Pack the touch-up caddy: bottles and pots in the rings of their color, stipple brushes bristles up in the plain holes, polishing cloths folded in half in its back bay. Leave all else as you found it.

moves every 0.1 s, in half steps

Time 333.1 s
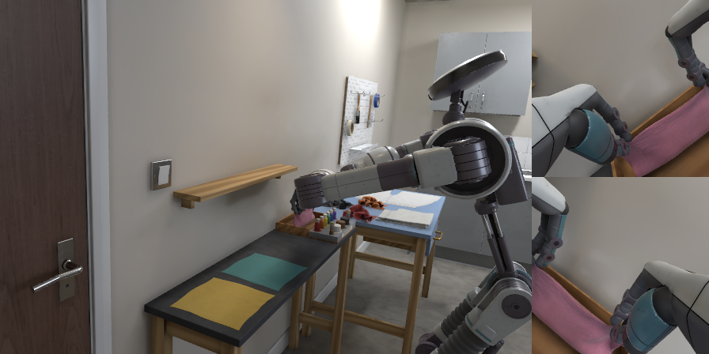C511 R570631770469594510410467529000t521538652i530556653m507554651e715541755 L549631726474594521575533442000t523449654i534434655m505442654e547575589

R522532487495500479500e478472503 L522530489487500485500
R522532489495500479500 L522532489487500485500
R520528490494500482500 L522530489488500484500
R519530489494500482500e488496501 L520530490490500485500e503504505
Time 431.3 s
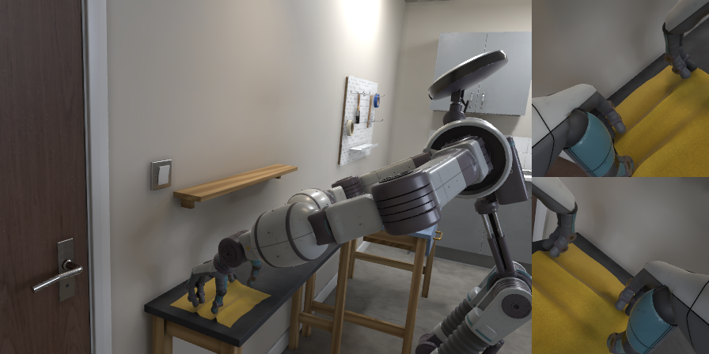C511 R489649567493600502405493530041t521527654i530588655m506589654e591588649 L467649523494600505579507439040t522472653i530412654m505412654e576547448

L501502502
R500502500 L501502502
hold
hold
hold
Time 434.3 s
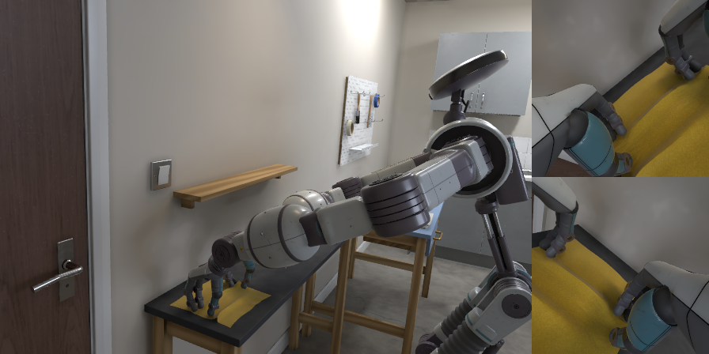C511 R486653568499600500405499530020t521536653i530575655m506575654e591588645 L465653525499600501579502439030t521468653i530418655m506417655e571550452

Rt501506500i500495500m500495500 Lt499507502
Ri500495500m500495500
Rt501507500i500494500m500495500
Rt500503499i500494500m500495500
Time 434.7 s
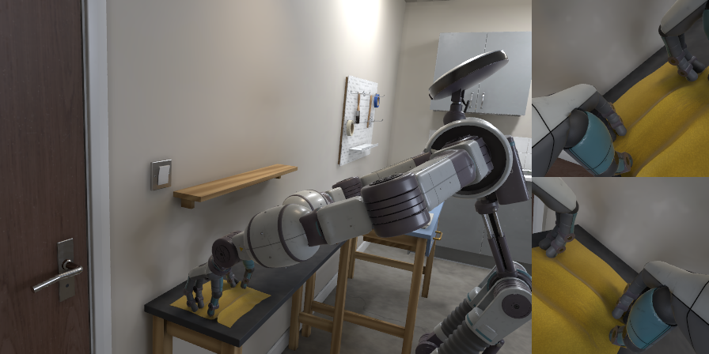C511 R486653568499600500405499530013t521537654i530570655m506570654e591588645 L465653525499600501579501439029t521467654i530418655m506417655e571550452

Ri500494500m500495500 Lt499507501
Ri500493499m500495500
Ri500494499m500495500
R498508501i500495499m500495500
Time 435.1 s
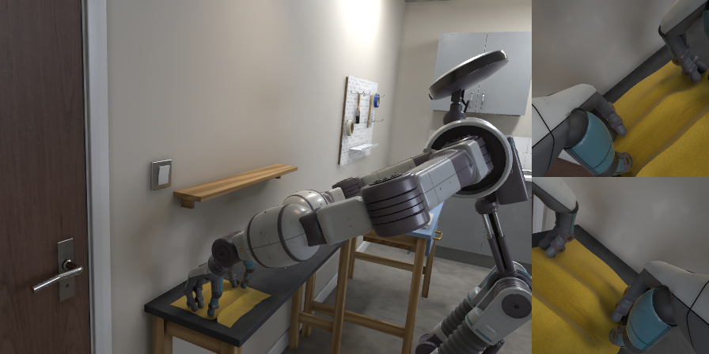C511 R486653568499600500405499530007t521536654i530564655m506564655e591588645 L465653525499600501579501439029t521467654i530418655m506417655e571550452

Rt501515497i499492497m500497498 Lt499506500
Rt503526493i499485494m501494496
Rt504534488i498480491m501492495
Ri499485493
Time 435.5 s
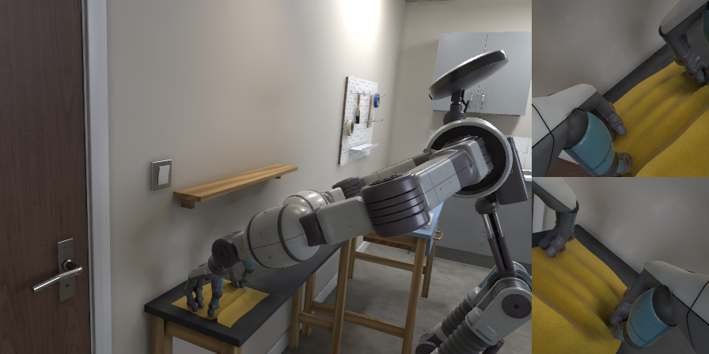C511 R486653568499600500405499530000t521545652i530556653m506561653e591588645 L465653525499600501579501439030t521468653i530418655m506417655e571550452

Rm500492497
Rt503527489m500492496 Lt500505501
Ri499484492m501492496
Rm501492496
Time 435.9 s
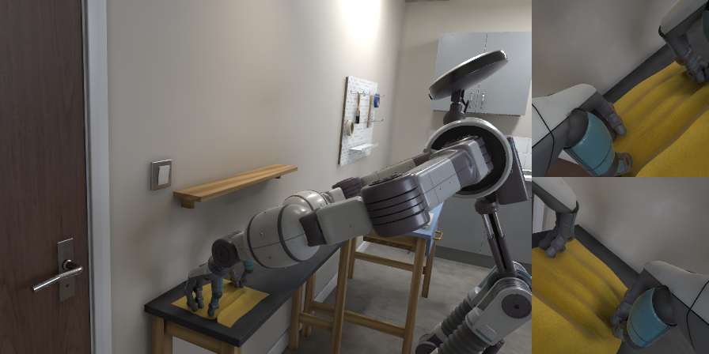C511 R486653568499600500405499530000t520545652i530557653m506560653e591588645 L465653525499600501579501439030t521468653i530418655m506417655e571550452

Rt505528489
hold
hold
Lt500504501m500500499
hold
hold
L500510497
Lt499504501m500500501
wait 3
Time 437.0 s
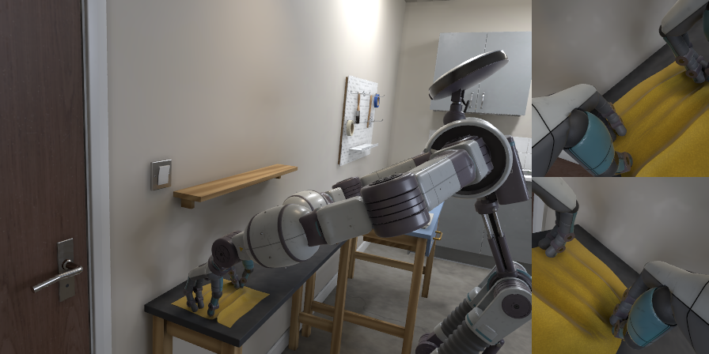C511 R486653568499600500405499530000t520546652i530557653m505560653e591588645 L465653525499600501579501439029t521467653i530418655m506417655e571550452

R498504501
R498500501
R498494501
R498490501501500502500
R499486498501500504500m502492496e496490508
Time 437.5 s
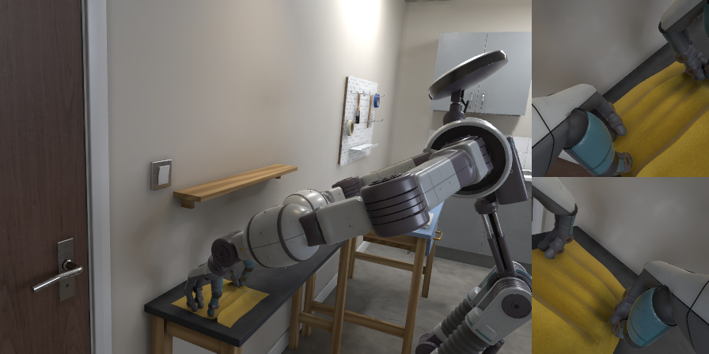C511 R486652568498600501405498530000t521547652i531557653m505560653e590588646 L465653525499600501579501439029t521467654i530418655m506417655e571550452

R499484498
R499480498501500504500
R500480497502500503500 Lt499503501
R500486497
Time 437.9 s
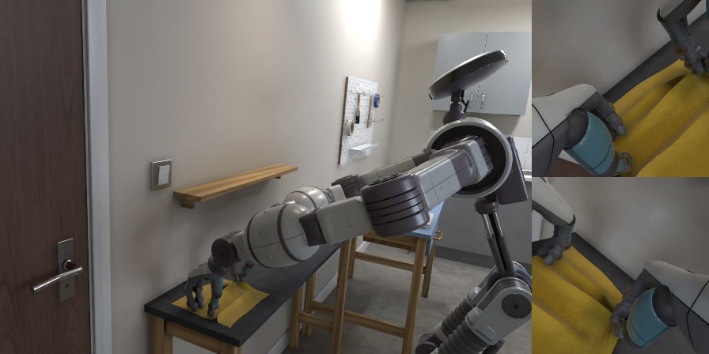C511 R486648568495600502405495530000t521547652i531557653m506560654e590586647 L465653525499600501579501439029t521467654i530418655m506417655e571550452

hold
R499502498500500500500 Lt499503500
hold
Rt503526490i498485493
R500496500t502514495i499496498m500501499
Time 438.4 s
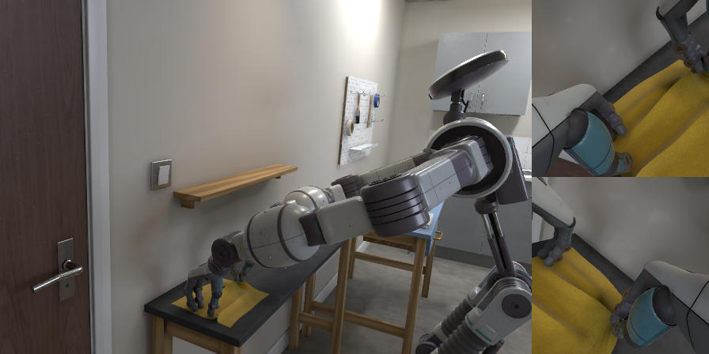C511 R486647568495600502405495530000t521547652i530558653m506560654e590586647 L465653525499600501579501439029t521467653i530418655m506417655e571550452

R502490499500500503500t501493500i500518503m500519501
R500488497t500477502i501533502m500526502 Lt499502500
R500490497501500502500t501473502i501531501m500529501
R500492497t500481501i499521499
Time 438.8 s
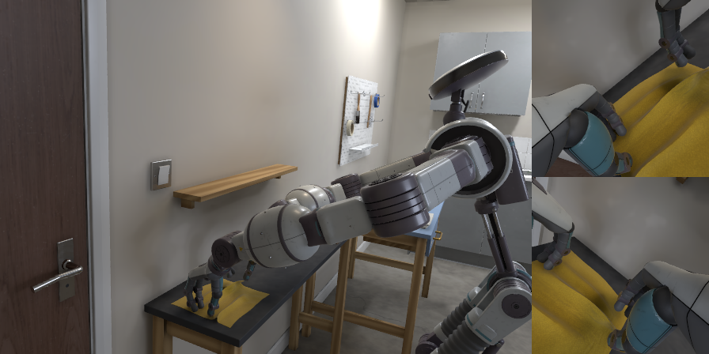C511 R487645568493600502405493530042t521526654i531589655m506588655e590586648 L465653525499600501579501439029t521467653i530418655m506417655e571550452

R500494497 Li500499500
R502494499
R502494499
R503496498
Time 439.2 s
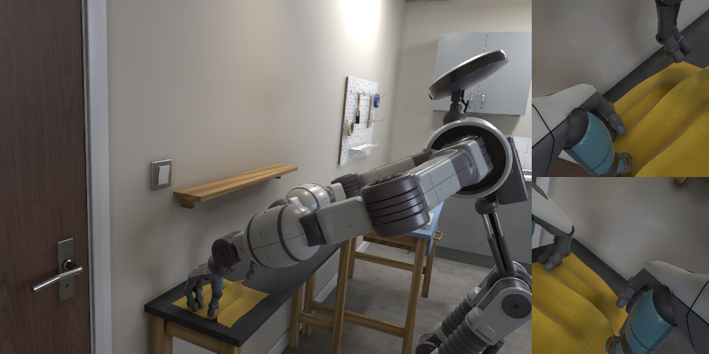C511 R487643568493600502405493530051t521522653i529594655m506593654e589585649 L465653525499600501579501439029t521467653i530417654m506417655e571550452

hold
hold
Rt500501500 Lt499501501m500499499
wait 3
Lm500501500
R498502497 Lm500501501
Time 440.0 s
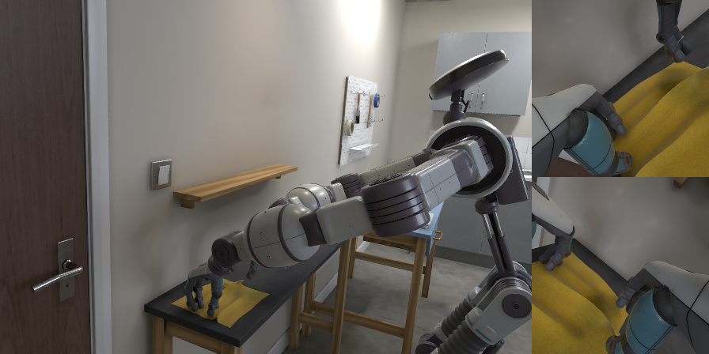C511 R488643567493600502405493530050t521523653i529594655m506593654e589585649 L465653525500600501579501439029t521467654i530417655m506417654e571550452

hold
hold
hold
R497510500499500498500t500502500i500498500m500498500
R497518500498500494500t500501500i500499500m500499500
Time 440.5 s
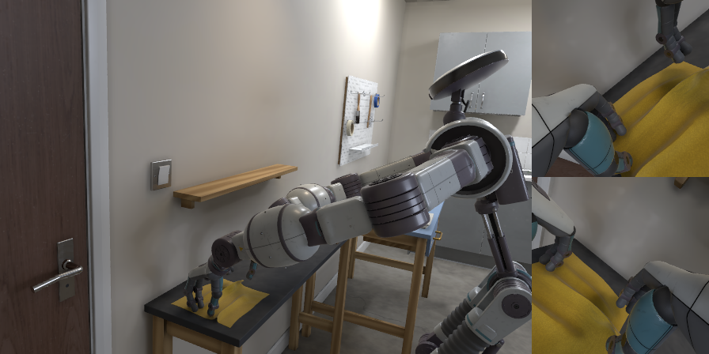C511 R487643567494600502405493530050t522523653i529593655m506593654e589585648 L465653525500600501579501439029t521467654i530417655m506417655e571550452

R499524498498500494500t500508499i500495499m500498499
R499524498499500496500t500501500i500499500m500499500e499502496
R499524498499500496500t500503500i500498500m500499500 Lt499502500
R497520500t501511498i500493499m500496499
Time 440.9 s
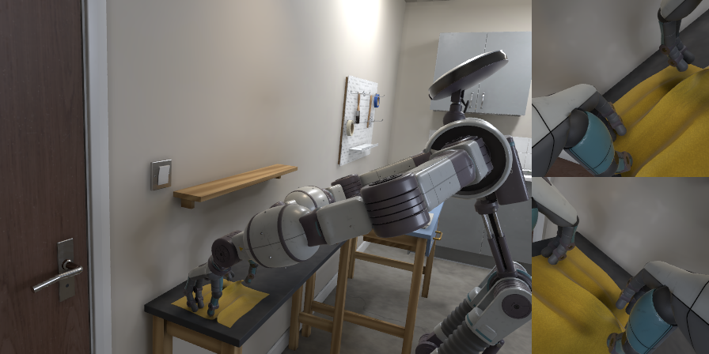C511 R488648567498600501405497530044t522527653i529591654m506591654e590586647 L465653525500600501579501439029t521467654i530417655m506417655e571550452

R500520500499500498500t499500500i500498500m500498500
R500520500499500498500t500505499i500497500m500498500
R500518500t499494501i500503501m500500501
R500516497
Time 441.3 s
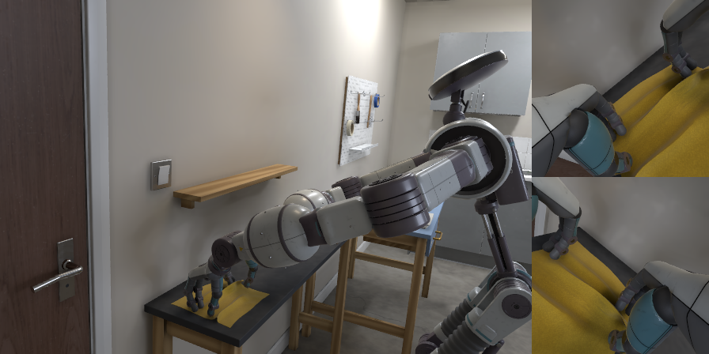C511 R488652567499600500405499530036t522531652i529587654m506589654e590588646 L465653525499600501579501439029t521467653i530417655m506418655e571550452

R502514499 Lm500499500
R502510499
R500506500
Rt500498500
R499508498
Rt500497501
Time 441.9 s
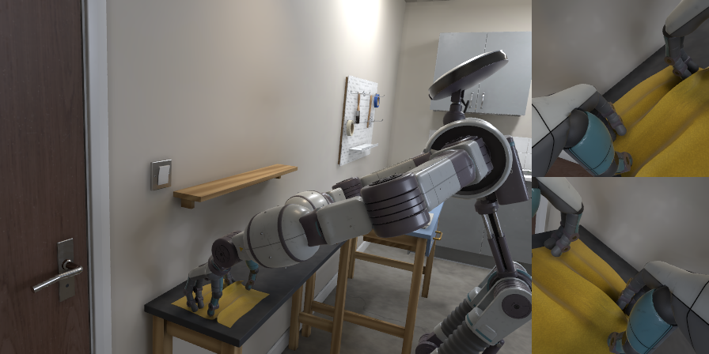C511 R488653567499600500405499530040t521528653i529589655m506589654e591589646 L465653525499600501579501439029t521467653i530417655m506417655e571550452

hold
R500506500t501496501
Rt501498501i500499500
Rt500502500i500496500m500496500
Rt500504500i500494500m500495500
R497508500t500505500i500494500m500495500
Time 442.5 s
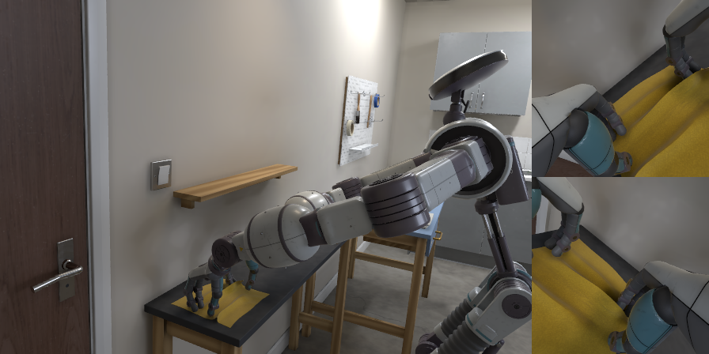C511 R489653566499600500405499530035t521530653i529584655m506585654e591589646 L465653525499600501579501439029t521467653i530417655m506417655e571550452

Ri500494500m500495500
Rt501501500m500495500 Lt500502500
R497510502t502508498i500495498m500498499
Rt502520495i500489496m500495498
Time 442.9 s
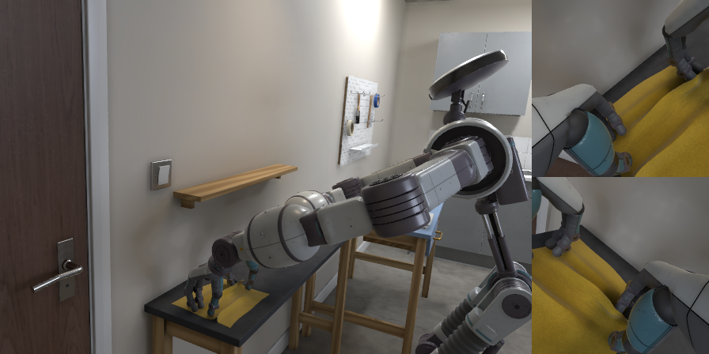C511 R489653566499600500405499530028t520531653i529578654m506580654e591589645 L465653525499600501579501439029t521467653i530417655m506417655e571550452

Rt504530491i500483494m500492497 Li500501500
Rt503527492 Lm500501500
Rt502515495
Rt501508498i500495499
Rt500503499i500497500m500499500
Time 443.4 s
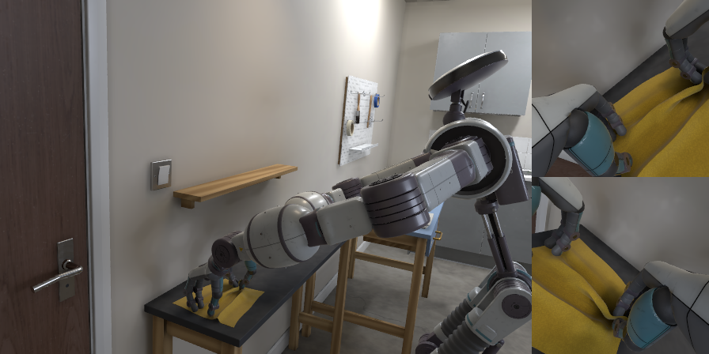C511 R488654566499600500405499530001t523550649i530569651m506574652e591589645 L465653525499600501579501439029t521467653i530417655m506417655e571550452

Rt500499501i500499501m500500501
Rt499497502i500500502m500501502
Rt499496502i500501502 Lt499501501
Rt499496502i500502501
Rm500500501
Rt499496502
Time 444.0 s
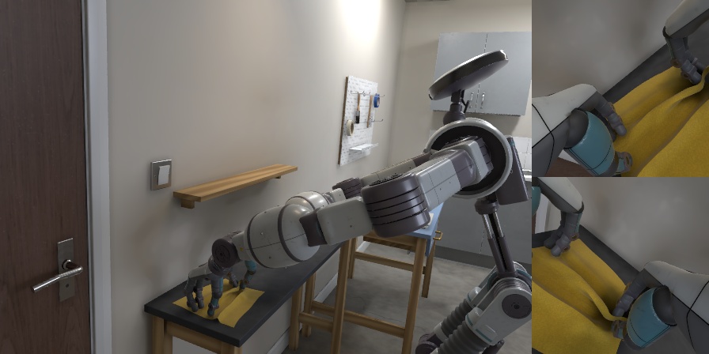C511 R488654567499600500405498530004t522548651i530570653m506573653e591589645 L465653525499600501579501439028t521467653i530418655m506418655e571550452

Rt499495502i500501501
Rt499496501
Rt500504499i500494499m500497500
Rt501514495i500487496m500494498
Rt502522491i500483493m500491497
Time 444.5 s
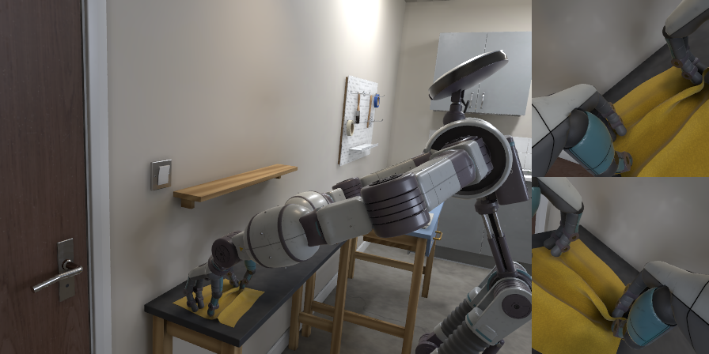C511 R488654567498600500405498530000t523549651i530568654m506571654e591589645 L465653525499600501579501439028t521467653i530418655m506418655e571550452

Rt502522491i499484493
Rt502522491m501492497
hold
Rt503522491i500483493
